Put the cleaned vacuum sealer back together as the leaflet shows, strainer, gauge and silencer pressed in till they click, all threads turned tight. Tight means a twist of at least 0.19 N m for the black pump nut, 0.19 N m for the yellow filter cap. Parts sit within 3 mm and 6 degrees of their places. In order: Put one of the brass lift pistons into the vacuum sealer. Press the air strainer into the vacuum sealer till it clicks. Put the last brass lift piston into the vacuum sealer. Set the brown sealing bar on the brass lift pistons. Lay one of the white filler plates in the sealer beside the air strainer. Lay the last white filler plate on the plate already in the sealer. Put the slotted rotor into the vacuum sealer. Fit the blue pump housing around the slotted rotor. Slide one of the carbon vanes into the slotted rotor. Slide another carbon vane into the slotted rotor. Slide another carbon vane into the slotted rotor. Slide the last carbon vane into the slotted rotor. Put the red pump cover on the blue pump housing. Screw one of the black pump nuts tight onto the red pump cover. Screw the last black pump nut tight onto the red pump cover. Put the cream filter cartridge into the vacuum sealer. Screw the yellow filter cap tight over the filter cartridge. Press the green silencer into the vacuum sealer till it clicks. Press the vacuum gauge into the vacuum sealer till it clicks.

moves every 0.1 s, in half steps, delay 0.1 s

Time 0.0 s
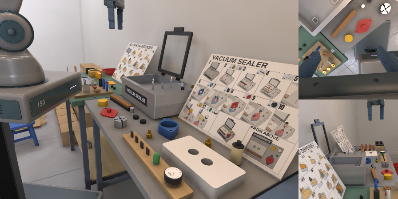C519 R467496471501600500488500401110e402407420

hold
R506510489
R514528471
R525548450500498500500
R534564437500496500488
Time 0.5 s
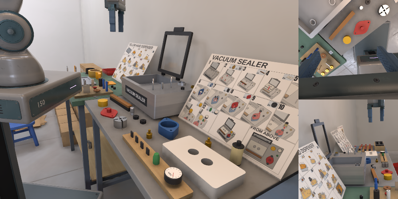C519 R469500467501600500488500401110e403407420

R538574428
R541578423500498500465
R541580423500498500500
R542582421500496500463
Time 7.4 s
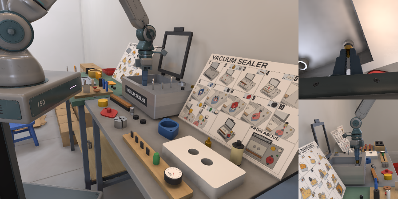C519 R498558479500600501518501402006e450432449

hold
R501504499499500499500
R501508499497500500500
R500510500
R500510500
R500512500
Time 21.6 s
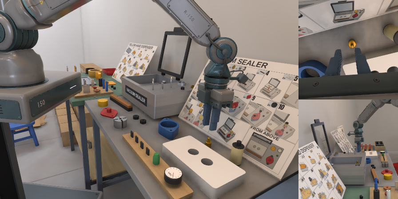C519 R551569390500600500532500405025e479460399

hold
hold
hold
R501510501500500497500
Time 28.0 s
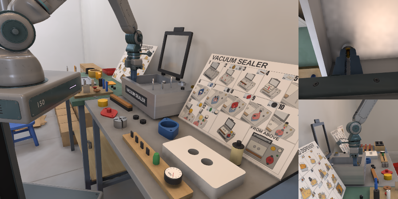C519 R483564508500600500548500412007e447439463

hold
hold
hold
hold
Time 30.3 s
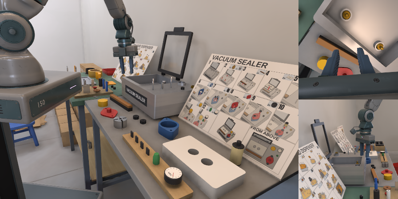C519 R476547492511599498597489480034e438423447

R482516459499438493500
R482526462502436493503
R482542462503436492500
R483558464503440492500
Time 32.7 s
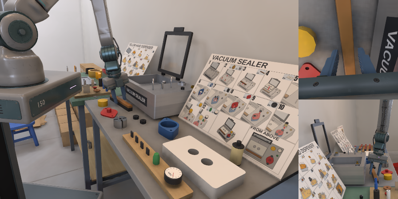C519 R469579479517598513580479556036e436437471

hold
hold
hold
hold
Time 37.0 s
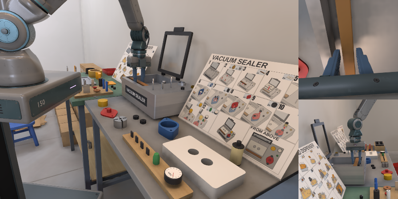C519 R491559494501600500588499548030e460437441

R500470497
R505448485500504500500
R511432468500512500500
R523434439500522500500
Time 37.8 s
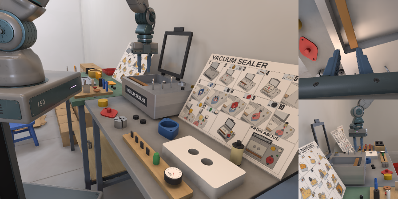C519 R498541473500600500597500524031e452426427

R541494385500538500500
R543500383500538500500
R541504385500540500505
R542510386499540501500
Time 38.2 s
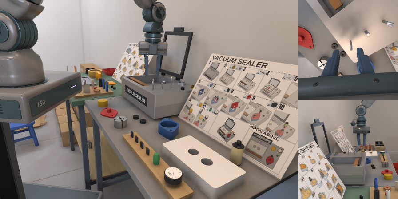C519 R507540448501600500600499496038e449423416

R541512387499538501500
R541516387499538499500
R541520387499538499500
R541522387500538500500
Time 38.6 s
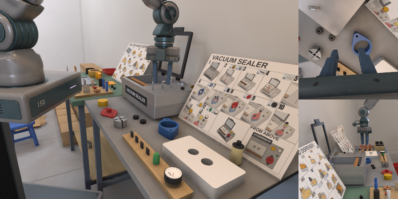C519 R515543424500600500595500468038e452425407

R541526387500538500503
R541530387500538500500
R541534390497536500500
R539538392497536500500
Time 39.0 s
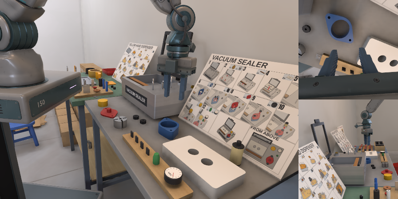C519 R524549400500600500582500443041e457431398

R539542394500536500500
R538550396500536500500
R536558400499534499500
R531560415499528499500
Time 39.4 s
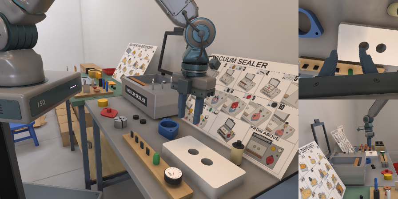C519 R532559377499600500565500424041e465442389

R525558432499522499500
R518550451499516499500
R511540468500512500500
R508522485
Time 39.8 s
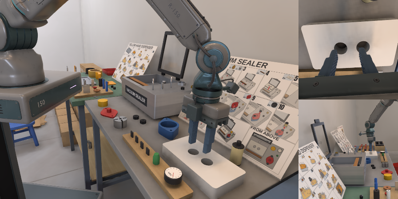C519 R537570364500600499552500415041e471454382

hold
hold
R499500501
hold
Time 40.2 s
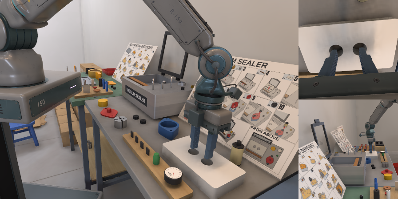C519 R537572363499600499551500414041e472457381

R499510501500500497500
R499520501
R500524500
R501522499
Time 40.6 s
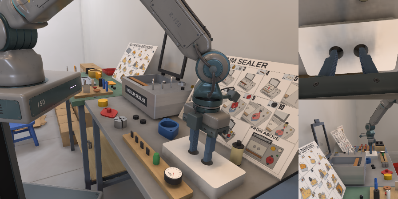C519 R537575363500600500551499414041e473458381

R500516500
R500512500
R500508500
hold
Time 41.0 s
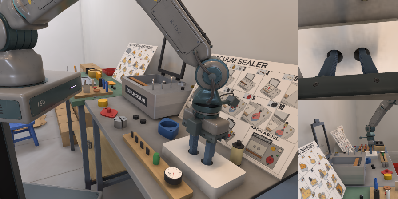C519 R537578363501600500551499414041e474461380

hold
R500498500500500500460
hold
hold
hold
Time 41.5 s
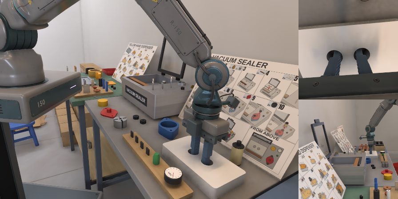C519 R537579363501600500551499414027e474461380

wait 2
R500488500
R500472503
R498444515
R493422534
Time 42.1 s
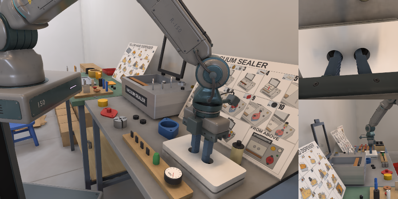C519 R537576363500600500551499414027e473459380

R486412562
R479416587
R478426604
R478436609500502500500
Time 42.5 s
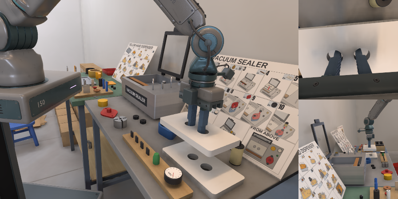C519 R535560375501600499551499414027e467445388

R475444612
R475450615
R474454618
R473458619
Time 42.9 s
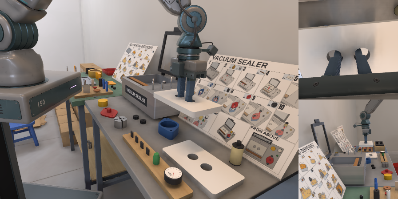C519 R530548399501600499550499413027e461434401

R473464619
R471468620
R473472622
R474474623500502500500
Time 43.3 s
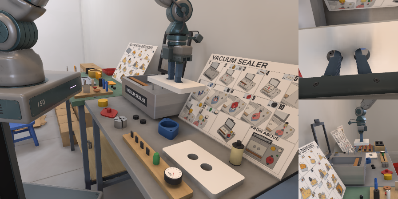C519 R524540424501600499550499413027e455428414

R474480623
R474486623
R471492623
R473496625
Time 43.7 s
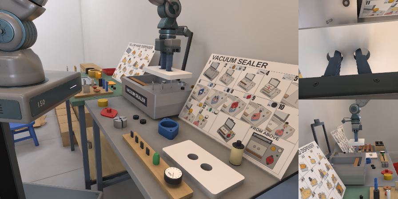C519 R519536451501600499549499413027e452426425

R473504625
R473514622501502501500
R473526619
R475536615
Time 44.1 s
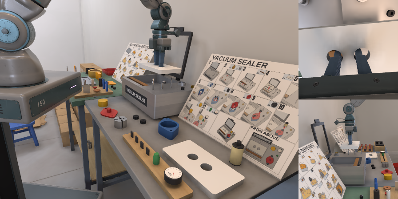C519 R513537477501600499549499413027e452429438

R478548598
R483554577
R488552552
R493542534
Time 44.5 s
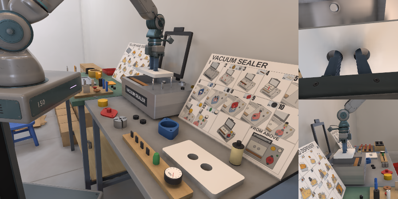C519 R508547498500600499548499412027e455437451

R498522515
R500506503
hold
hold
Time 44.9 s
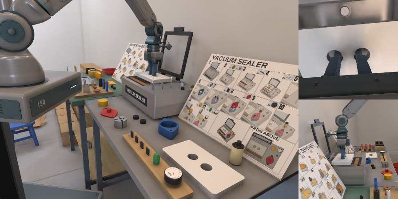C519 R508553503501600500548500412027e457442455

R500502500
R499510499499502499500
R499520499
R499530501
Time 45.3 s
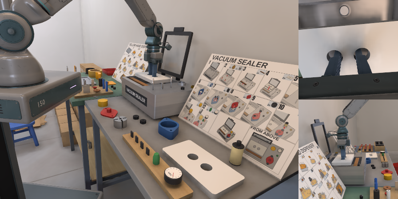C519 R508555503501600500548499412027e457442455

R500534500
R501532499
R499530499
R500530500
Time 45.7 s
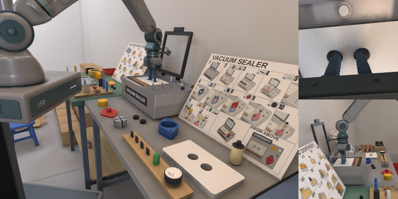C519 R507562503501600499547499412027e459446457

R500522500
R500512500
R499504499
hold
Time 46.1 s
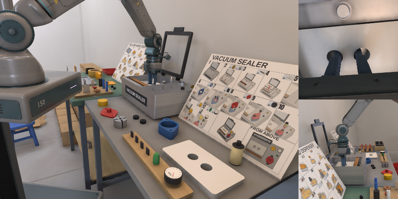C519 R508567503501600499547499412027e460449459

hold
R500498500
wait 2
R500500500500500500511
hold
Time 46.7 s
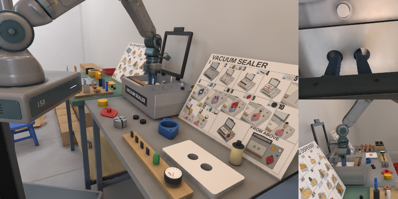C519 R507567503501600499547499412027e460449459

hold
hold
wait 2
R500484500
R500464497
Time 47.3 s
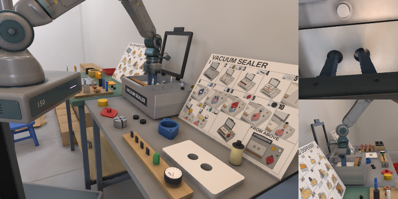C519 R507567503501600499548499412038e460449459

R504442480
R509432459
R516432429
R522444402500498500500
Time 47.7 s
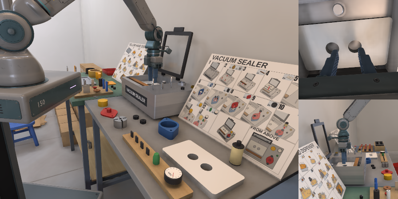C519 R508557499501600499547499412038e458442454

R524460386
R524472381
R526482380
R527488378501498501500
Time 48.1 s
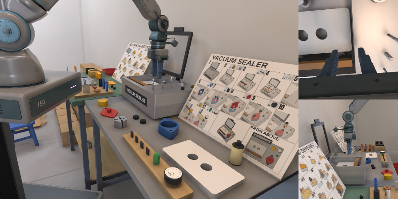C519 R513548476501600500548499412038e456433439

R527494378
R527498378
R527502378
R527506378499500499503
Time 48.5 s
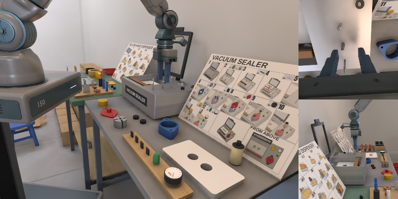C519 R519546451501600500549500413038e457430425

R526510377
R526514380500498500500
R526518380
R526522380
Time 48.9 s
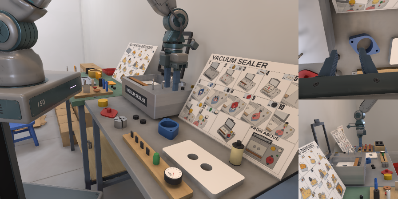C519 R524548425501600500550500413041e459431413

R526526380
R527530381
R527536384
R524542386500498500500
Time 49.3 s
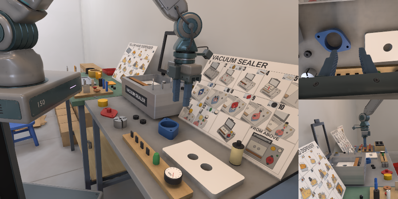C519 R529553399501600500550500413041e463437400

R524550389
R524558395
R520562409
R515562427
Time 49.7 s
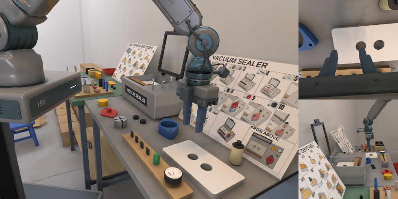C519 R534564375500600501551500414041e468448386

R511554450
R509542468
R504524483
hold
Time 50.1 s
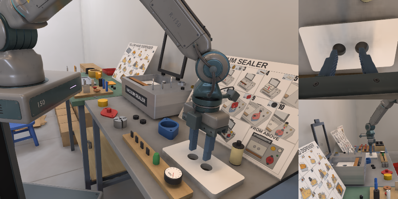C519 R537575364500600500551500414041e472459379

hold
hold
hold
hold
R501510501499498501500
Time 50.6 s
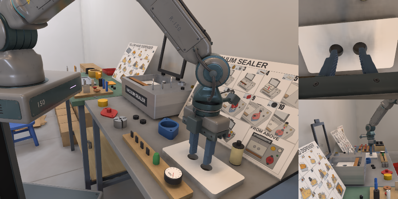C519 R537576363501600500551500414041e473460379

R501520501
R501526501
R500520500
R500516500
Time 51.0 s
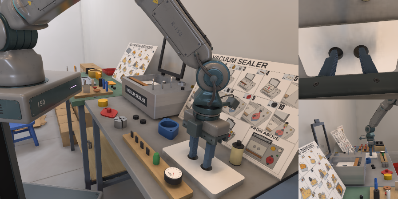C519 R537580363500600500552500414041e474462379

R500512500
R499508499
hold
R500500500
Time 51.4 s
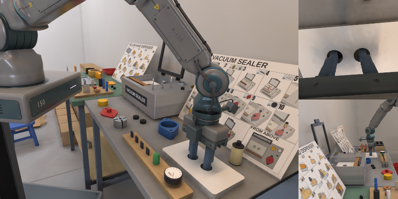C519 R537582363500600500552500414041e475464379

R500498500500500500460
hold
R500500500
hold
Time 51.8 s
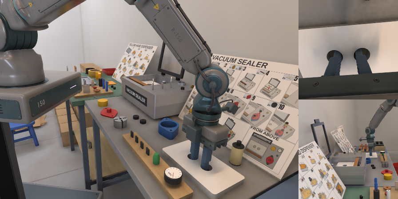C519 R537583363500600500551500414027e475464379

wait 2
R500488500
R500472503
R496442514
R491418529
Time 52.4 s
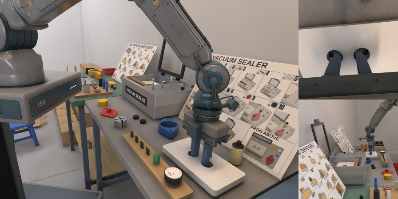C519 R537579363500600500551500414027e474462379

R489406556
R482410581500502500500
R478420601
R476428608
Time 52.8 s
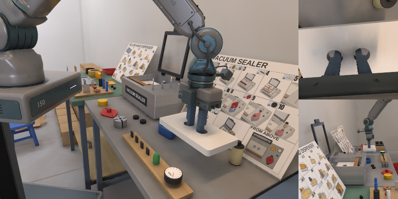C519 R534561377500600499551499414027e468448386

R476438611
R475444615
R474450618
R473454619500502500500
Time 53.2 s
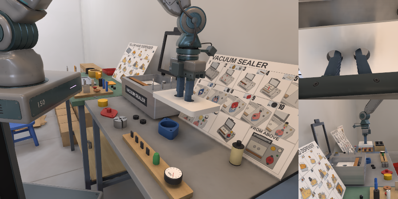C519 R529548401501600499551499414027e461435400

R473460619
R473464622
R474470623
R473474625
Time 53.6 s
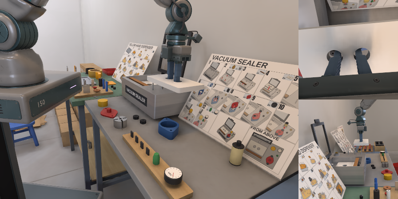C519 R524540427501600499550499413027e456428412

R473478625
R473482625501502501500
R473488625
R471496626
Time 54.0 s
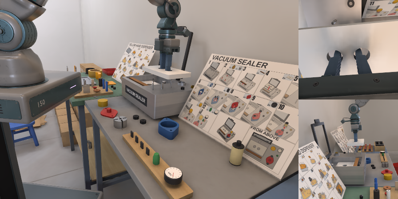C519 R518536453500600500549500413027e452426424

R471502626
R473512625
R474524620500502500500
R475536615
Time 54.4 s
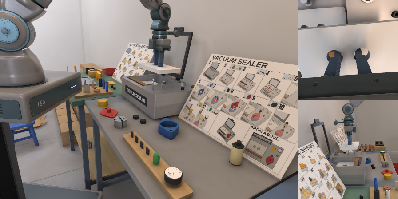C519 R512538480500600500549500413027e452429437

R478548601
R482554581501500499500
R489552553
R493542531
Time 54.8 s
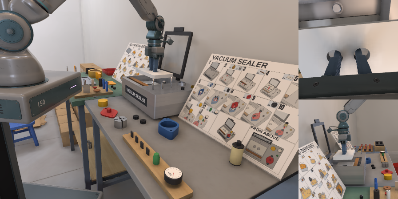C519 R508549500500600500548500412027e455438450

R496522514
R498506504
hold
hold
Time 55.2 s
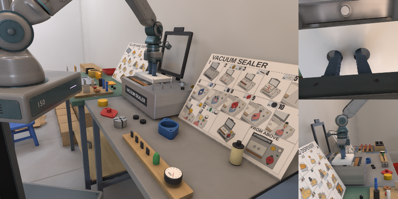C519 R507553503501600500548500412027e457441454

hold
hold
hold
R499496499
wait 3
R501502501
R501510501
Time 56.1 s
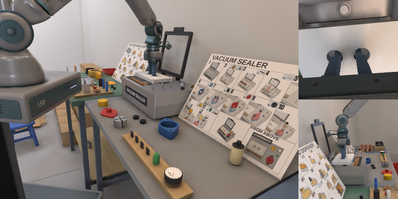C519 R507553503500600500548500412027e457441454

R500522500
R500530500
R500532500
R500528500
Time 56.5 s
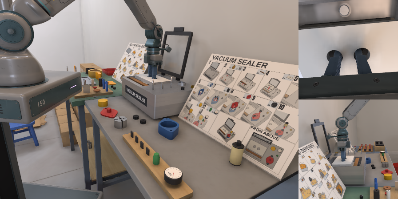C519 R507558503500600500548500412027e458444455

R499520499
R500512500
R500504500
R500502500
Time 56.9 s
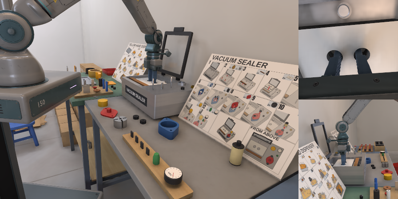C519 R508563503500600500548500412027e460446456

hold
hold
hold
R499500499500500500511
hold
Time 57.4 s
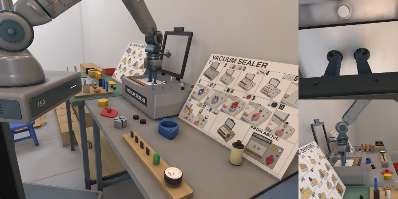C519 R508563503500600500548500412027e460447456

hold
hold
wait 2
R500484500
R499468496
